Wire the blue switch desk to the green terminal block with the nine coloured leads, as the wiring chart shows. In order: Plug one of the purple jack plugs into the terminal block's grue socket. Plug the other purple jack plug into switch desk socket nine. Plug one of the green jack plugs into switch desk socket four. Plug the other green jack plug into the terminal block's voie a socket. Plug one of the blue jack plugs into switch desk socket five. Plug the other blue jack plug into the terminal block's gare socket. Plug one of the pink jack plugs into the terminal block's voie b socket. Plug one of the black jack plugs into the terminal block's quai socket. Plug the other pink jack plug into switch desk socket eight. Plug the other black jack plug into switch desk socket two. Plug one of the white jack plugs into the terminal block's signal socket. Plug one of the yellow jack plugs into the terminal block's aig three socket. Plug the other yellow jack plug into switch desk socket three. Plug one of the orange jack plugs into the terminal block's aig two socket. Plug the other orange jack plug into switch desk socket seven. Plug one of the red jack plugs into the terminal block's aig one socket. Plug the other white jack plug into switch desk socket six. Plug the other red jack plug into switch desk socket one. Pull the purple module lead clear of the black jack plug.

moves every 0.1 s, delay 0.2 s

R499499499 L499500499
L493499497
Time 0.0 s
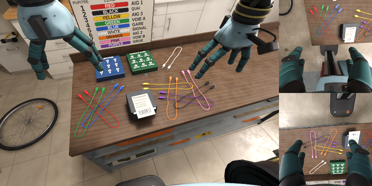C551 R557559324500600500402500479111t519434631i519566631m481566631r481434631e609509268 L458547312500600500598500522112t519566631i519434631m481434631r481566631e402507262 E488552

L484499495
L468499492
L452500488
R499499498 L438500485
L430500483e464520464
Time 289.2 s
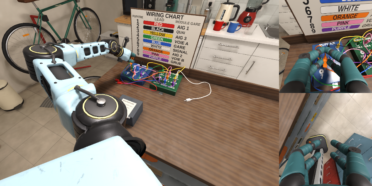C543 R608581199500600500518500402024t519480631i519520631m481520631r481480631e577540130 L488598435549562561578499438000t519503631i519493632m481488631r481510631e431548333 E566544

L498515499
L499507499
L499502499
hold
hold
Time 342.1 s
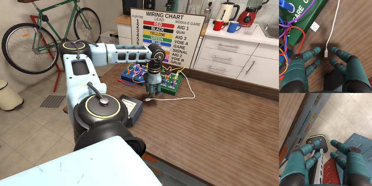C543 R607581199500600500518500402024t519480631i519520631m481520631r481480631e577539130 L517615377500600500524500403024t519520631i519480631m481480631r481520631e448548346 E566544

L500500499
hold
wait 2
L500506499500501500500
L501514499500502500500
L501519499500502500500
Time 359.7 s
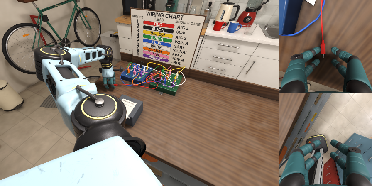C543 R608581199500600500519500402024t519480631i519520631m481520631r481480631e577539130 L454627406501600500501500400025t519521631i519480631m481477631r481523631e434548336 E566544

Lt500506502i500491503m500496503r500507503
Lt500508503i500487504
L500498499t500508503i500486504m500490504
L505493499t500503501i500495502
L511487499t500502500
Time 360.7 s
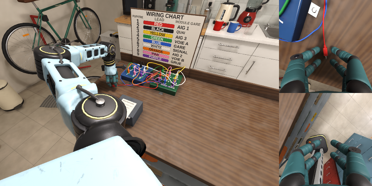C543 R608581199500600500518500402024t519480631i519520631m481520631r481480631e577539130 L460622406501600500501500400026t519521631i519479631m481480631r481520631e435547336 E566544

L506497499
hold
hold
hold
L500506499500496500500
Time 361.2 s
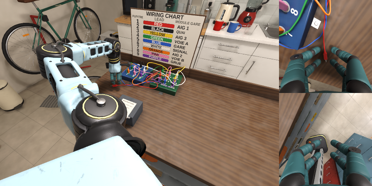C543 R608581199500600500518500402024t519480631i519520631m481520631r481480631e577539130 L465619406500600500501500400025t519521631i519480631m481480631r481520631e436547337 E566544

L500512500500493500500
L500515501500492500500
L500515500501493500500
L500514500
L500511499t500495500i500504500m500504500r500495500
L500508499
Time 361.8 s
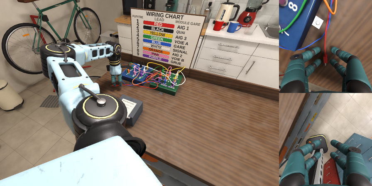C543 R608581199500600500519500402024t519480631i519520631m481520631r481480631e577539130 L465623406500600499508500400025t519521631i519480631m481480631r481520631e437547338 E566544

Lt500495500i500504500m500505500r500495500
L500502499500500499500t500495500i500504500m500505500r500495500
Lt500495500i500504500m500504500r500495500
Lt500495500i500504500m500505500r500495500
L499501500500500500500t500495500i500504500m500505500r500495500
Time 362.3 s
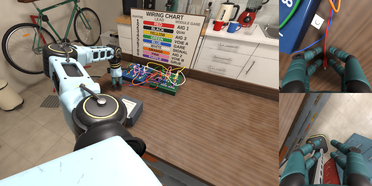C543 R608581199500600500518500402024t519480631i519520631m481520631r481480631e577539130 L466626407500600500510500401015t519515631i519484631m481485631r481514631e438548339 E566544

L499502500t500495500i500504501m500499500r500499500
L499503500t500495500i500504501m500499500
L499504500t500495500i500505500
Lt500494500i500506500
Lt500494500
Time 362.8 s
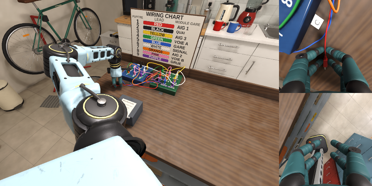C543 R608582199500600500518500402024t519480631i519520631m481520631r481480631e577539130 L466626407500600500511500401001t519507631i519490631m481487631r481513631e438548340 E566544

Lt500495499i500507499
L499505501500500501500i500509499
L499504501
L500503500499500502500t500491496i500512495m500509497r500491497
L500500500t500481490i500525485m500523489r500477489
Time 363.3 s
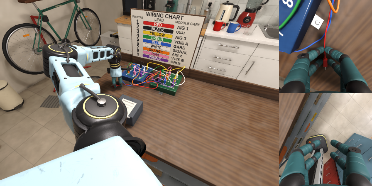C543 R608582199500600500518500402024t519480631i519520631m481520631r481480631e577539131 L466626407501600500510500401000t519505633i519490633m481486632r481513632e438548340 E566544

L500489500499500501500t500473483i500536474m500534479r500467479
L502475501500499499500t500472481i500538471m500535476r500465476e495500496
L506456503501496494500
L513442506502491489500
L523438513503485485500t500474483
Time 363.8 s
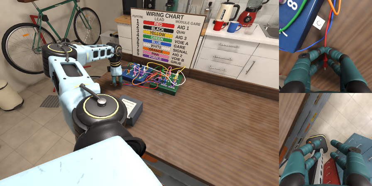C543 R608581199500600500518500402024t519480631i519520631m481520631r481480631e577539130 L466623407500600500511500401000t519503632i519493632m481489631r481510631e437547338 E566544

L532440520504481481500
L539449528506478478500
L542457534508477477500
L542467540511475476500m500534477e511506509
L540474544513475476500e511508509
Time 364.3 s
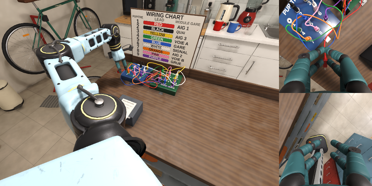C543 R608581199500600500518500402024t519480631i519520631m481520631r481480631e577539130 L477600414521598507531500405000t518502631i519493632m481489631r481510631e437547338 E566544

L537482549516474477500
L534488553517474478500
L529496557518475480500
L524503559519477482500
L512516556518479485500
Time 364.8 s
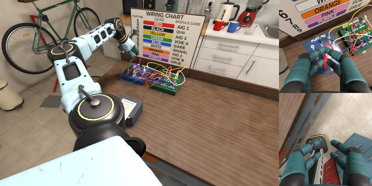C543 R608581199500600500518500402024t519480631i519520631m481520631r481480631e577539130 L494590434543583535563500423000t518502631i519493632m481489631r481510631e443549343 E566544

L499527549516482488500
L488536534512487492500
L484538520508492495500
L486534509
L491526504503497500500
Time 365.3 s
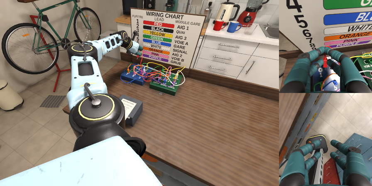C543 R607581199500600500518500402024t519480631i519520631m481520631r481480631e577539130 L498597456545563563582499443000t518502631i519493632m481489631r481510631e453552348 E566544

L496516501
L498509499
hold
hold
hold
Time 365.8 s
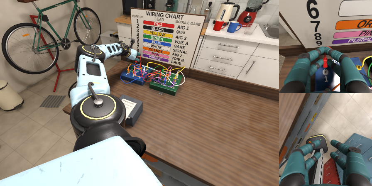C543 R608581199500600500518500402024t519480631i519520631m481520631r481480631e577539130 L495608459543560568584500446000t518502631i519493632m481489631r481510631e456553349 E566544

hold
hold
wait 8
L500501498
L500502497
L500504497
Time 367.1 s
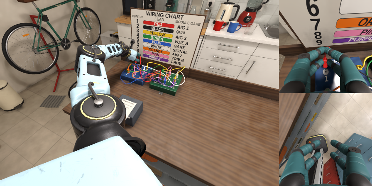C543 R608581199500600500518500402024t519480631i519520631m481520631r481480631e577539130 L495608459543560568584501446000t518502631i519493632m481489631r481510631e456553349 E566544

L499503497
L499503497
L499503496
L498503496
L497502495
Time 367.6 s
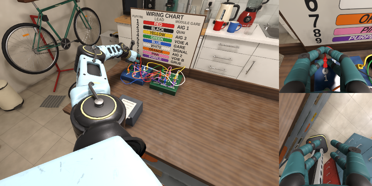C543 R608581199500600500518500402024t519480631i519520631m481520631r481480631e577539130 L495610458543560568584501446000t518502631i519493632m481489631r481510631e456554349 E566544

L496500494
L495499492
L493499490
L492500490
L493502489
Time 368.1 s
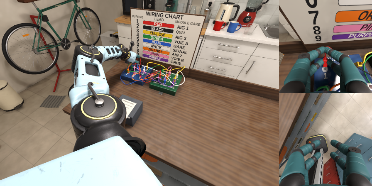C543 R607581199500600500518500402024t519480631i519520631m481520631r481480631e577539130 L494610457543559568584501446000t518502631i519493632m481489631r481510631e453553348 E566544

L495503491
L497505493
L498505497
hold
hold
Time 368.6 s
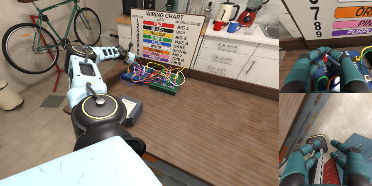C543 R608581199500600500518500402024t519480631i519520631m481520631r481480631e577539130 L492610454543559568585501447000t518502631i519493632m481490630r481509630e449552346 E566544

hold
hold
hold
L499505498
L499508498
L499510498
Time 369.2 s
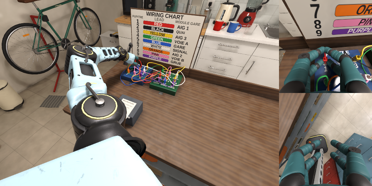C543 R608581199500600500518500402024t519480631i519520631m481520631r481480631e577539130 L492611454543559568584500446000t518502631i519493632m481489630r481510631e449552347 E566544

L500511500
L501511501
L502511502
L502509502
L502510503
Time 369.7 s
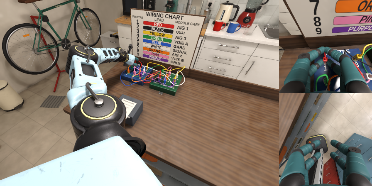C543 R608582199500600500518500402024t519480631i519520631m481520631r481480631e577539131 L492613454543559568584500447000t518502631i519493632m481489630r481510631e451553348 E566544

hold
L502510503
hold
hold
hold
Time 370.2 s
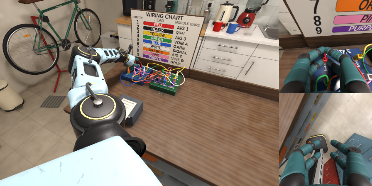C543 R608582199500600501518501402024t519480631i519520631m481520631r481480631e577540132 L492613455543559568585500447000t518502631i519493632m481489630r481510631e452554349 E566544

L501505501t500478486i500533476m500531481r500469480
L500501499t500493494i500517489m500516492r500484491
L500500499500501500500t500511499i500495498m500498499r500503499
L499499498t500517500i500487500m500491501r500510501
L496493492t500515501i500485500m500490501r500510501
L491485483i500486501r500510501
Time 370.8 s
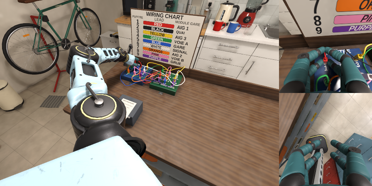C543 R608581199500600500519500402024t519480631i519520631m481520631r481480631e577539131 L492613454543560568585500447000t518505630i519493630m481488630r481512630e450553347 E566544

L487472470500500500500i500495500m500497500r500508500e464480477
L488461460500499500500i500499500r500507500e460469471
L499460454500497500500i500502500r500505500e469456472
L514466453500496500500r500499500e484449477
L530475453500496500500t500497500i500505500m500504500r500495500e491460482
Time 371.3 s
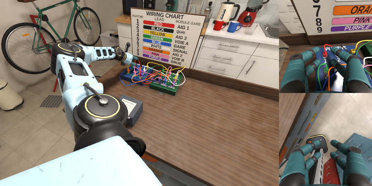C543 R608581199500600500518500402024t519480631i519520631m481520631r481480631e577539129 L488607445542560568585500447026t518520631i519478631m481479631r481523631e440547340 E566544

L541483453500495499500i500504500e489486486
L545488454500494499500t500497500r500495500e487508490
L548492453501492499500t500497499i500503499m500503499r500496499e493517498
L551496451501490499500t500494498i500508497m500508497r500492497e501519506
L555500449501490499500t501500500i500500501m500500501r500499500e510518514
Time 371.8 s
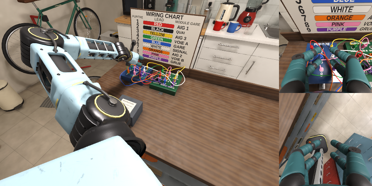C543 R608582199500600500518500402024t519480631i519520631m481520631r481480631e577539130 L499597426537561570588501453019t518517631i519483631m481482631r481519631e433535333 E566544

L555505450501491499500t500502501i500498501m500498501e519518521
L548513455501493499500e524517523
L539519462500495500500
L526522474500497500500
L515522484
